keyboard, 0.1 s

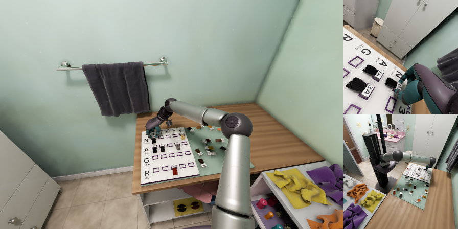R -111 598 566, 0 100 0, -99 0 -15, 7, tips 15 31 124, 15 62 125, 7 45 63, -10 43 57, -22 42 52. Base. Camera 639, 0 61 80, 100 0 0

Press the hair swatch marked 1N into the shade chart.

> f3 x7 index 0 -2 -1
